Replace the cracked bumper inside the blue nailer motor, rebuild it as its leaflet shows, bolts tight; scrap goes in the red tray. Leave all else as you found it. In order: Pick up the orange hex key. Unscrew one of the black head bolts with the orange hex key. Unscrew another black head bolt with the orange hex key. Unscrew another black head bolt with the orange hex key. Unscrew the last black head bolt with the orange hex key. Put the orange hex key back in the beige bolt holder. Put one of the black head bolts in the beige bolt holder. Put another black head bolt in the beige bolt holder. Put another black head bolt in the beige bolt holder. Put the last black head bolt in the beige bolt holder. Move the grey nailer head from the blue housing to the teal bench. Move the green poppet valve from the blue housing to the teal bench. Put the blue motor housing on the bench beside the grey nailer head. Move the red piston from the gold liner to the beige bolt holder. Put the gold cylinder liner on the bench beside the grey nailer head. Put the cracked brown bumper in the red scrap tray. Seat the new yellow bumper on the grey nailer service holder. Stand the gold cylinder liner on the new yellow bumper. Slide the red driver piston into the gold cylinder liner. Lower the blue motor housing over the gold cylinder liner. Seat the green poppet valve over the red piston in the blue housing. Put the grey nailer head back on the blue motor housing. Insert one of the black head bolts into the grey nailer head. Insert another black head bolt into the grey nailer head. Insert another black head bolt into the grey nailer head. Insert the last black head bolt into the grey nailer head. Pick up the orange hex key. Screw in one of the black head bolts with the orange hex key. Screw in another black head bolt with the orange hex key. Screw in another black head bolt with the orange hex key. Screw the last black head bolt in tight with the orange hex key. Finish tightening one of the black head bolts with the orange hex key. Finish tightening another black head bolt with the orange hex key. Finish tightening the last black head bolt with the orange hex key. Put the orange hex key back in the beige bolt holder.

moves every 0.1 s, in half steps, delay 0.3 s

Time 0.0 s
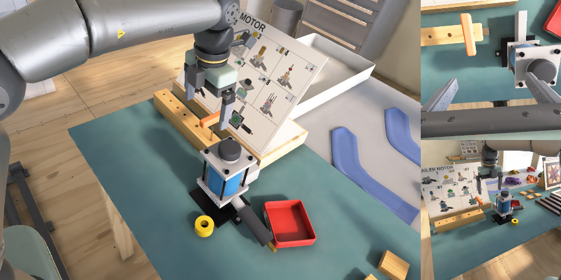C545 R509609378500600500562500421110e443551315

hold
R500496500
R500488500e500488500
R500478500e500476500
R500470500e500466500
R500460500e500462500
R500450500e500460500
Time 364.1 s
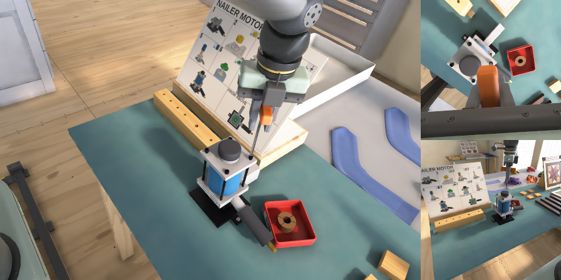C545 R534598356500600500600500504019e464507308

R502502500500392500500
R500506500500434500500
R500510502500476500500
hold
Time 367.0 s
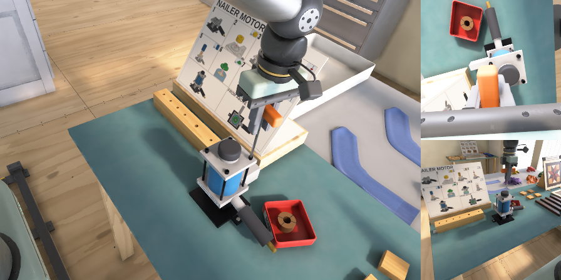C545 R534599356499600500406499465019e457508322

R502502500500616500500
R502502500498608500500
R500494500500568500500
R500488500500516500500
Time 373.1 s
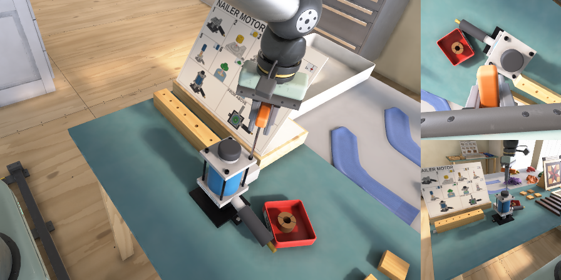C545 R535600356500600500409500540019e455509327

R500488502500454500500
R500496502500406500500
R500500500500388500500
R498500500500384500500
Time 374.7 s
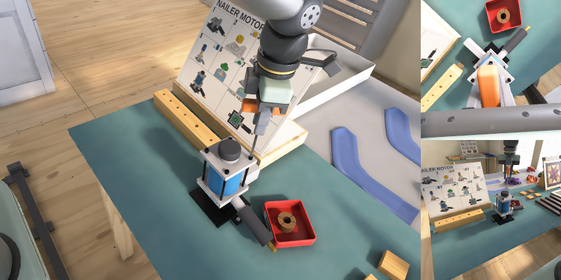C545 R534598356500600500507500400019e460507316

R502500500500384500500
R500500500500384500500
R500500500500384500500
R502500500500384500500
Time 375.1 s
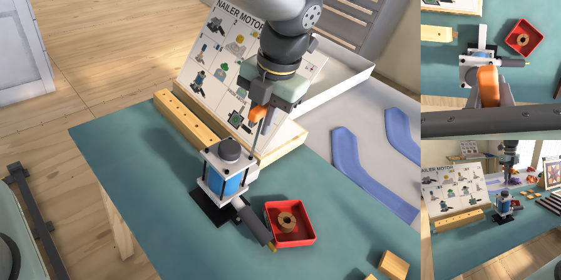C545 R534598356500600500581500442019e462507312

R502500500500384500500
R500500500500384500500
R500500500500384500500e517506474
R502502502500392500500
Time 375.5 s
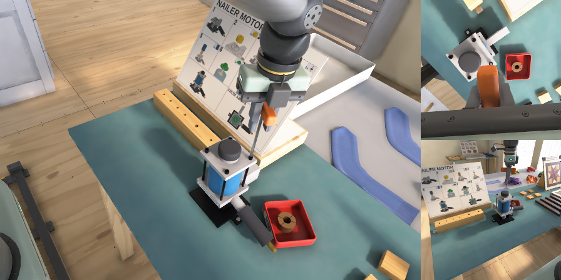C545 R534598356500600500597500526019e465508308

R502506500500432500500
R500510500500476500500
hold
R500502500500500500500
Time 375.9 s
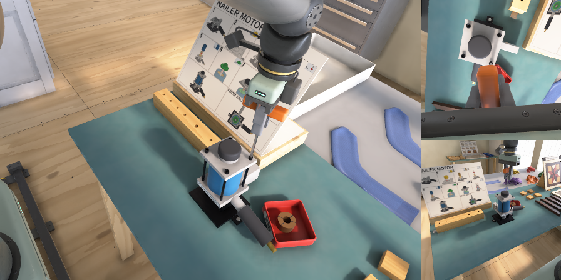C545 R535599356500600500544500590019e468509303

hold
hold
R500502500500550500500
R500502498500598500500
R500502500500616500500
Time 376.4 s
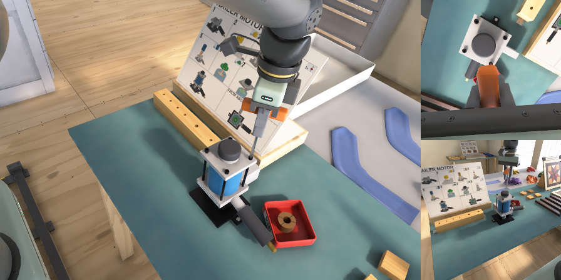C545 R535600356500600500533500594019e469509302

R500502500500618500500
R500502500500616500500
R498502500500616500500
R498502500500616500500
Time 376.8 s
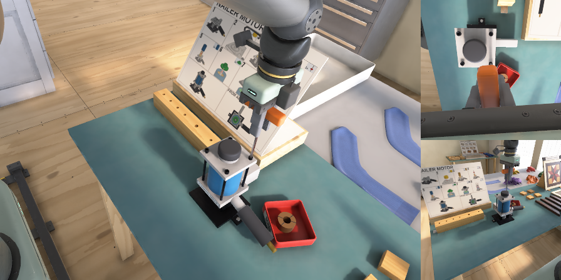C545 R535600356500600500580500560019e467508306

R500502502500616500500
R500502502500616500500
R500502502500616500500
R500502502500616500500
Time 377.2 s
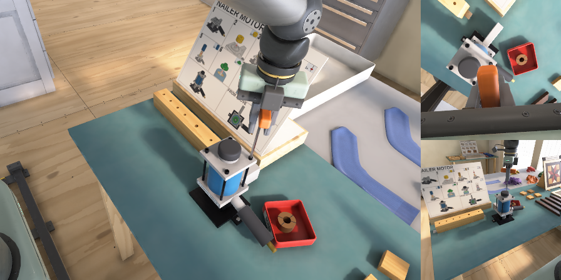C545 R534600356500600500597500476019e464507310

R500502502500616500500
R500502502500616500500
R500502502500618500500
R500502502500618500500
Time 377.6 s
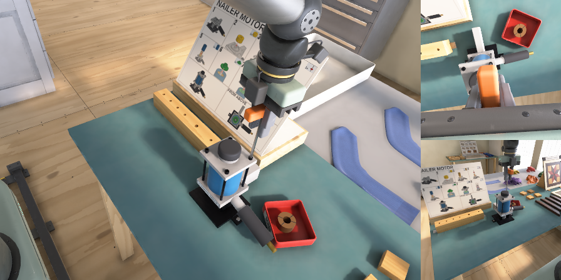C545 R534600356500600500543500410019e461507315

R500502502500616498500
R502502502500616498500
R502502502500616500500
R502502500500616500500
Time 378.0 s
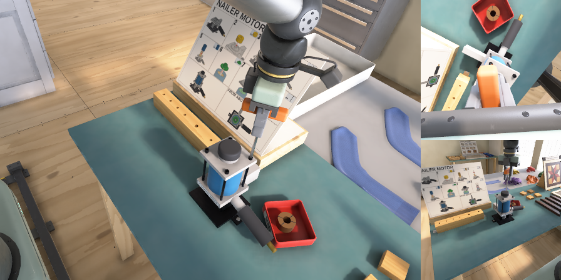C545 R534600356500600500457500410019e459507319

R502502500500616498500
R502502500500616498500
R502502500500616500500
R502502500500616500500
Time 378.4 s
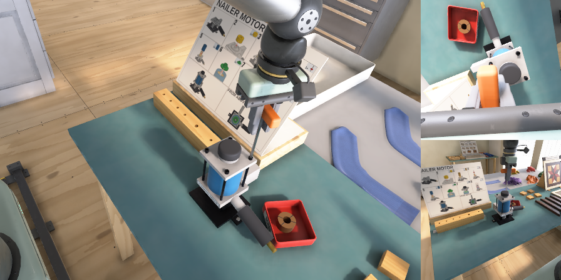C545 R534600356500600500403500475019e457508324

R502502500500608500500
R500496500500568500500
R500488500500516500500
R500488502500458500500
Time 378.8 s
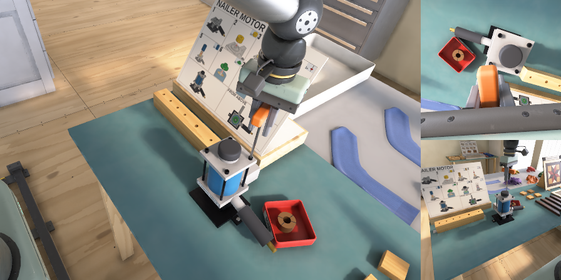C545 R535600356500600500419499559019e454509329

R498496502500416500500
R500500500500398500500
R498500500500394500500
R498500500500394500500
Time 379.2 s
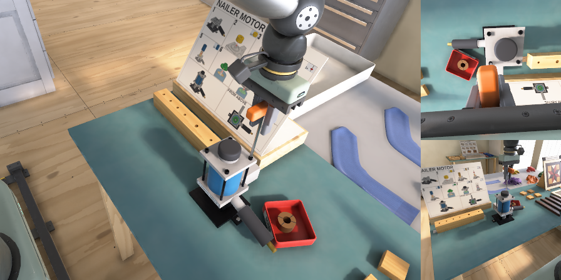C545 R535598356500600500430500571019e454509330

R500500500500394500500
R500500500502396500500
R500500500502396500500
R498500498500394500500
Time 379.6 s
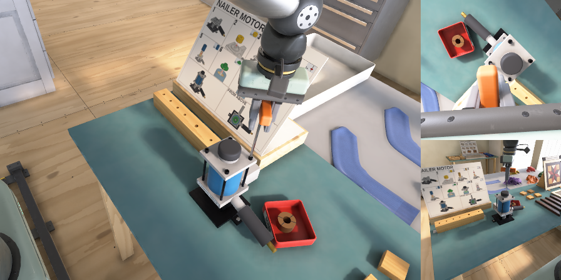C545 R534599356500600500400500500019e455508326

R498500498500394500500
R500500498500394500500
R500500498500394500500e513500476
R500500500500394500500
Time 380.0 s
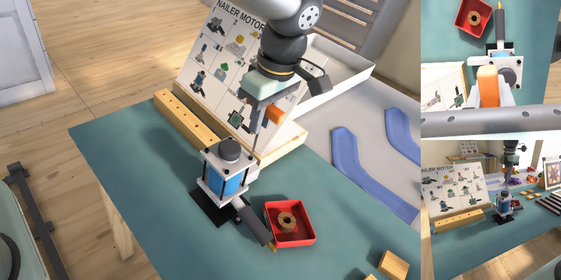C545 R534599356500600500430500428019e457507321

R500500498500396500500
R500502500500396500500
R500502500500402500500
R500506500500438500500
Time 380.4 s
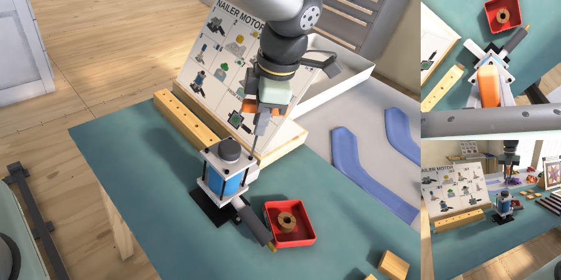C545 R534599356500600500503500400019e460507316

R500510500500478500500
R500508500
hold
hold
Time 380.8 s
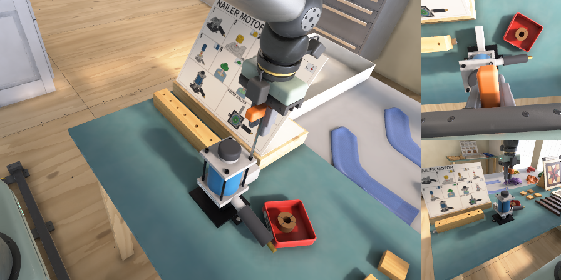C545 R534599356500600500564500423019e461507313

R500502500500544500500
R500502500500588500500
R500502502500602500500
R500502502500604500500
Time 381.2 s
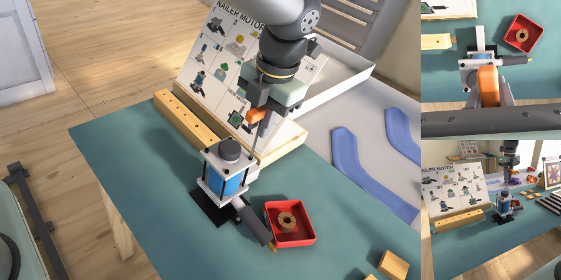C545 R534600356500600500562500421019e462507314

R500502502500604500500
R500502502500602500500
R500502502500602500500
R502502502500604500500
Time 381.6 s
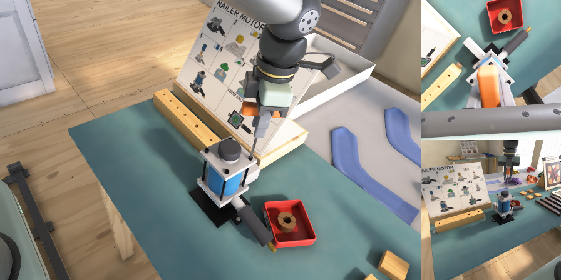C545 R534600356500600500489500401019e460507317

R502502502500604500500
R502502500500602500500
R500502500500602498500
R500502500500602498500
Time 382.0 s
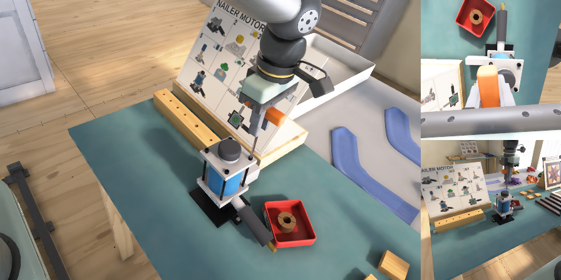C545 R534600356500600500422499437019e458508321

R502502500500604500500
R502502500500594500500
R502502502500550500500
R500498500500504500500
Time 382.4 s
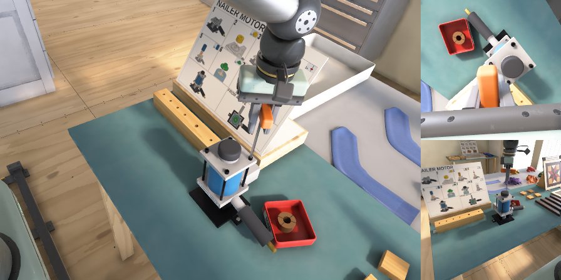C545 R534600356500600500400500510019e456508326

R500486500
R500472500500494500500
R498462500500488500500
R496462502500476500500
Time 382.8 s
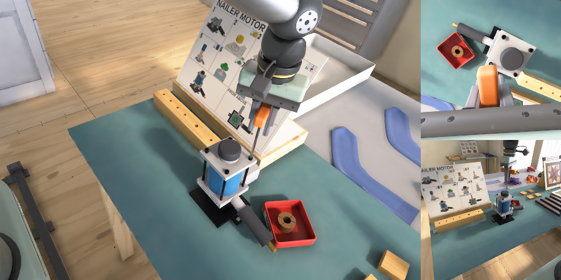C545 R535600356500600500407500538019e455509328

R490472502500448500500
R484484502500420500500
R478492503500402500500
R478496503500394500500
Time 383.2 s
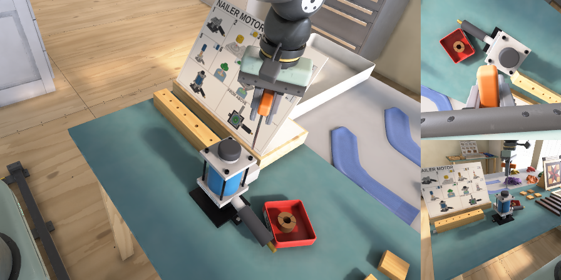C545 R534592356500600500403500524019e453507326

R476498503500392500500
R478498503500390502500
R476498503500388502500
R478498503502390500500
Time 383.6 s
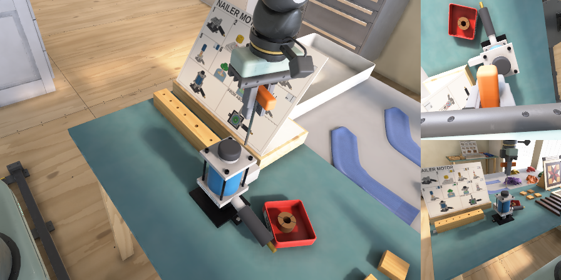C545 R529591357500600500413500451019e451505321

R476498503500390500500
R476498503500388500500
R478498503500388500500
R478498503500390500500
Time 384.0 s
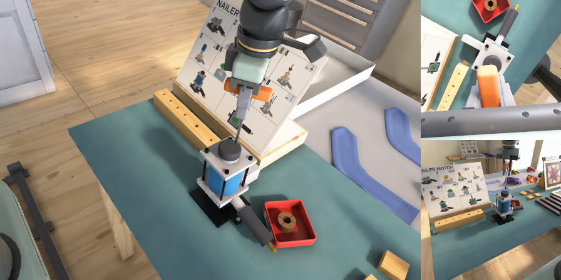C545 R524590357500600500478500402019e450502316

R476498503500390500500
R476498505500390500500
R478498503500390500500
R478498503500390500500
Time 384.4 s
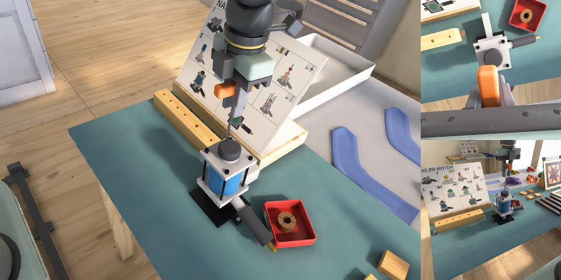C545 R519590358500600500558500419019e448501312

R478498503500388500500
R478500503500388500500
R484504502500390500500
R490512502500390500500
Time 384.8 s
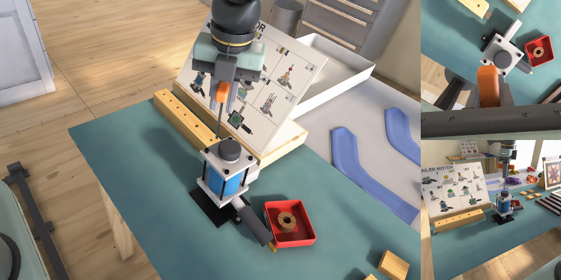C545 R514589359500600500599500489019e445499309

R496518500500388500500
R498520500500390500500
R500520500500396500500
R500520500500404500500
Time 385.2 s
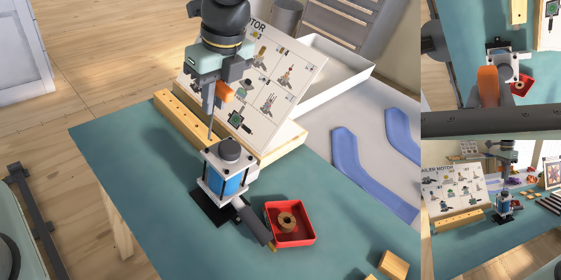C545 R511591359500600500574500567019e445499307

R500516500500430500500
R500508500500456500500
R500504500500478500500
hold
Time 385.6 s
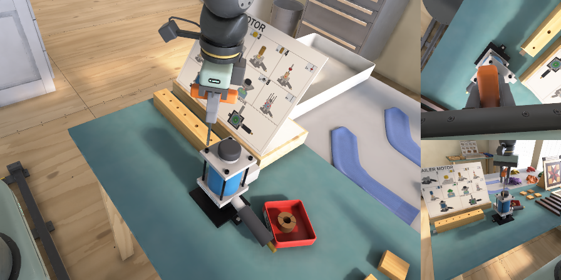C545 R511596359500600500508500600019e448499306

hold
hold
R500504500
R500510500
R500514500
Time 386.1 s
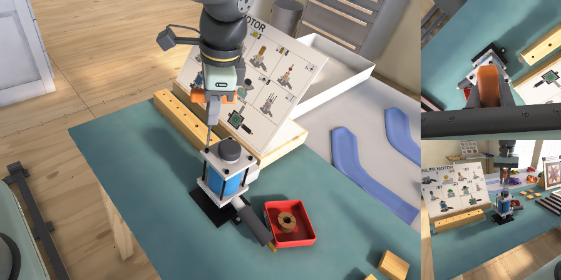C545 R511597359500600500494500600019e448500306

R500512500
R500508500
hold
hold
